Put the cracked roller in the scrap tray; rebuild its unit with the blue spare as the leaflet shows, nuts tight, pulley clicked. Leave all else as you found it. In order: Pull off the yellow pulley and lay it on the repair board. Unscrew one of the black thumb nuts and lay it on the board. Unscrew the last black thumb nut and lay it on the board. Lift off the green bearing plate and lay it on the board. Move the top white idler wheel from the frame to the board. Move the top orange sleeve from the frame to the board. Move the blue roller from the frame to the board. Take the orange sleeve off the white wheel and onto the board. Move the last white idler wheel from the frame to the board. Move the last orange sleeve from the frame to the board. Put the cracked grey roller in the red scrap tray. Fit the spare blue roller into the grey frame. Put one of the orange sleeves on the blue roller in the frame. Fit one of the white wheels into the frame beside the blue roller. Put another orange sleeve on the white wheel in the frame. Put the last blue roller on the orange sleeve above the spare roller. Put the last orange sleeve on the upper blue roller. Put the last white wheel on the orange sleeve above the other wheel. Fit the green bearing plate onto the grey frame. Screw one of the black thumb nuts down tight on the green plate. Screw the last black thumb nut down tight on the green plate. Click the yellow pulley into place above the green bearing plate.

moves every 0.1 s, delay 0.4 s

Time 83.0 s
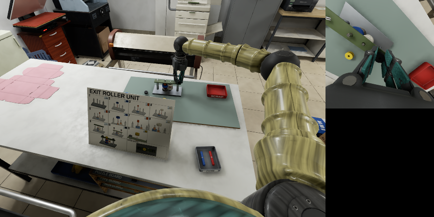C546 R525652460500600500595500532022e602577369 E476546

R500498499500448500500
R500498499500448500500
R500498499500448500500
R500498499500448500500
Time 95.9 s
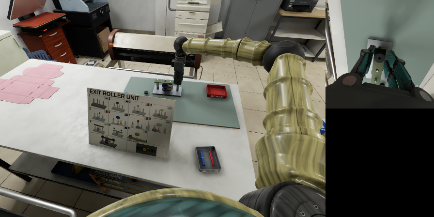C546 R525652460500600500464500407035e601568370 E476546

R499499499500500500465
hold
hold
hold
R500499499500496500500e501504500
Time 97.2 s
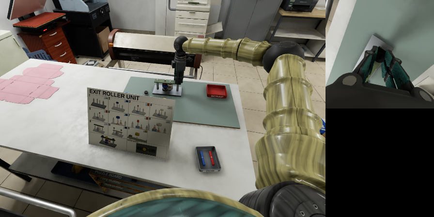C546 R525652460500600500522500402022e601569370 E476546

R500499499500448500500
R500499499500449500500
R500499499500449500500e501505500
R500499499500448500500
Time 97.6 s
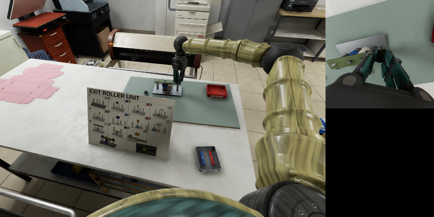C546 R525652460500600500584500446022e601570370 E476546

R500499499500448500500
R500499499500448500500
R500499499500449500500
R500499499500449500500
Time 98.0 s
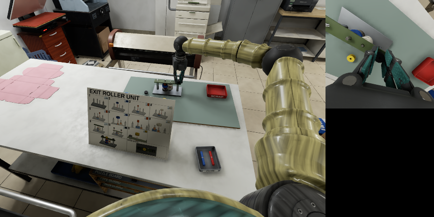C546 R525652460500600500598500521022e601572369 E476546

R500499499500448500500e501505500
R500499499500448500500
R500499499500448500500
R500499499500448500500
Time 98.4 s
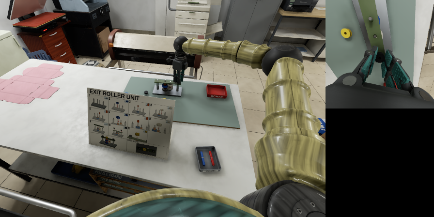C546 R525652460500600500554500584022e601572370 E476546

R500499499500449500500
R500499499500449500500
R500499499500448500500e501505500
R500499500500448500500
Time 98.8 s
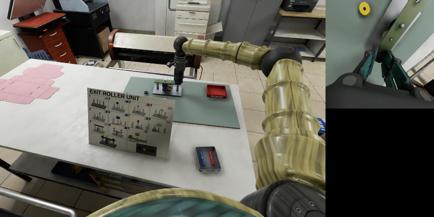C546 R525652460500600500478500598022e602573369 E476546

R500499500500449500500
R500499500500449500500
R500499500500448500500
R500499500500452500500
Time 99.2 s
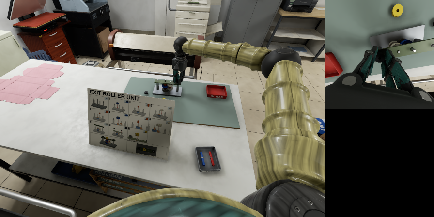C546 R525653459500600500416500554022e602575369 E476546

R500499500500470500500e500503500
hold
hold
R500499500500500500500
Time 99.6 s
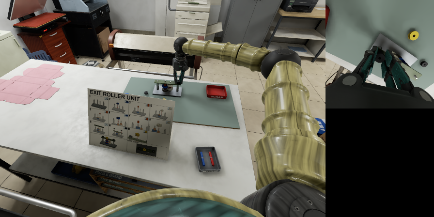C546 R525653460500600500402500479022e602575369 E476546

hold
hold
R500499500500501500513
hold
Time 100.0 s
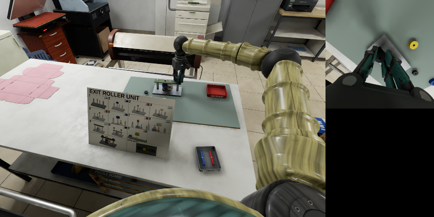C546 R525652460500600500407500462022e602575369 E476546

hold
R499499499
R499499499500504500500
R499499499500522500500
R499499499500541500500
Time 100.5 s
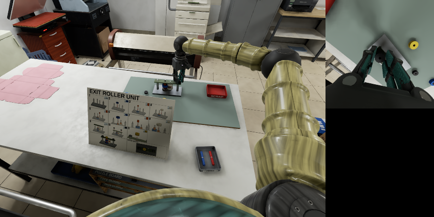C546 R525652460500600500407500462034e602575369 E476546

R499499499500549500500
R499499499500551500500e500499500
R499499499500552500500
R499500499500552500500
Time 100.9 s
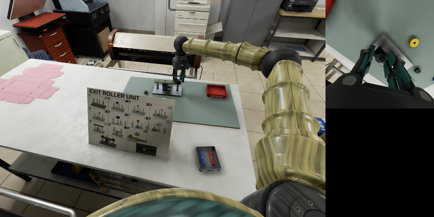C546 R525652460500600500403500476035e602574369 E476546

R499499500500552500500e500501500
R499499500500551500500
R500499499500551500500
R500500499500552500500
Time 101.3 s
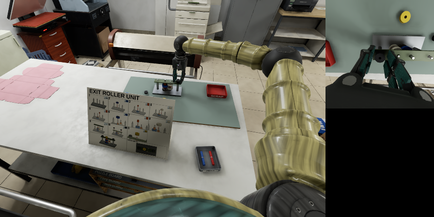C546 R525651460500600500413500550035e602573369 E476546

R499499499500552500500
R499499500500551500500
R500499500500551499500e500502500
R500500499500552499500
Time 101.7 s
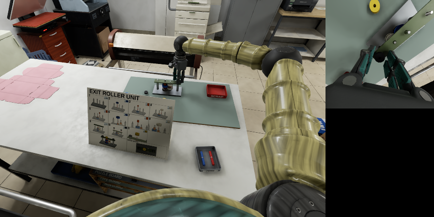C546 R525652460500600500474500597035e602573369 E476546

R500500499500552500500
R499499499500551500500
R499498499500551500500
R499499499500552500500
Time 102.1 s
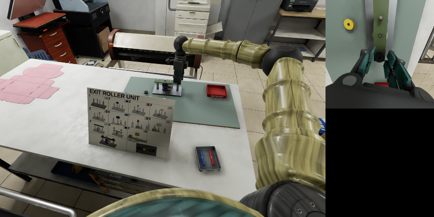C546 R525652460500600500550500587035e602573370 E476546

R500500499500552500500
R500500500500551500500e500501500
R499499500500551500500
R499499499500552499500
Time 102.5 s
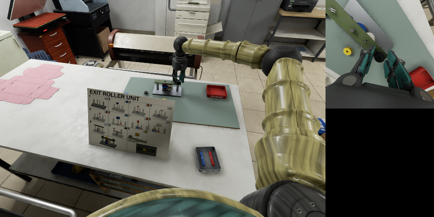C546 R525652460500600500597500526035e601572370 E476546

R499498499500552499500
R499499499500551500500
R499499499501551500500e501501500
R500500499500552500500
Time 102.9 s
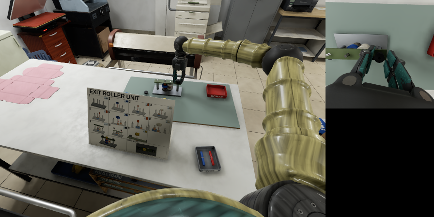C546 R525652460500600500587500450035e601571370 E476546

R500501500500552500500
R499499500500548500500
R499499499500529500500
R500499499500510500500
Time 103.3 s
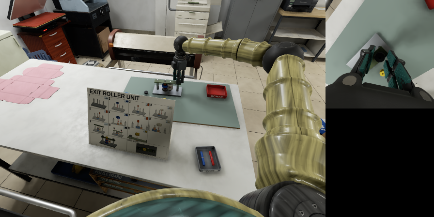C546 R525652460500600500526500403035e601570370 E476546

hold
hold
R499499499500500499465
R499499499
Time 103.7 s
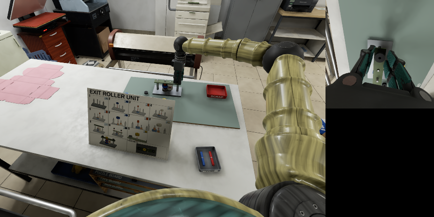C546 R525652460500600500463500407035e601569370 E476546

hold
hold
R499499499500496500500
R499499499500478500500
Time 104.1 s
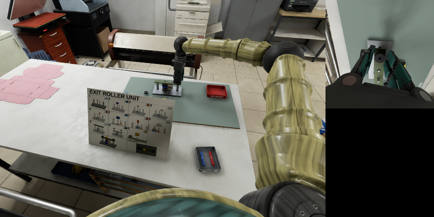C546 R525652460500600500461500408034e601569370 E476546

R499499499500459500500
R500499499500450500500
R500499499500448500500e502505499
R500499499500448500500
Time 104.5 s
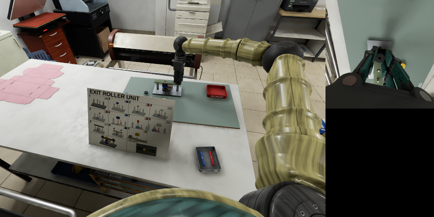C546 R525652460500600500463500407022e600569370 E476546

R499499499500449500500
R499499499499449500500
R499499499499448500500
R500499499500448500500e502506500
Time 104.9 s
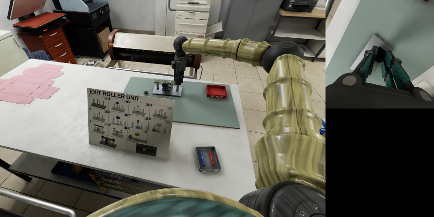C546 R525651460500600500531500405022e601569370 E476546

R500499499500448500500
R500499499500448500500
R500499499500449500500
R500499499500449500500
